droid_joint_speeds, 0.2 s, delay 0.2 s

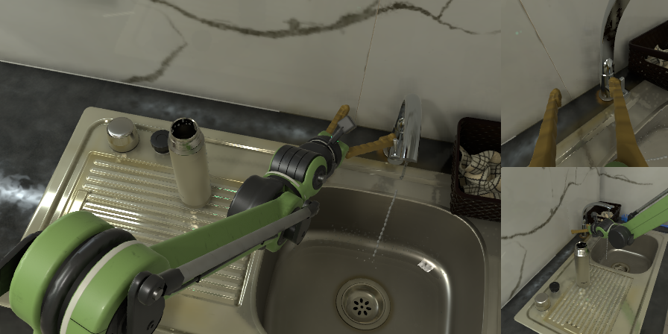R joints 19 30 136 -16 26 -162, 884 -320 94, 81 -41 -43, -45 -89 0, 96. Torso joints 136. Camera 107 -288 1103, 52 14 -84, 24 -97 -2

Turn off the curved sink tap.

[0.00, 0.00, 0.00, 0.01, 0.00, -0.01, 0.00, 0.000]
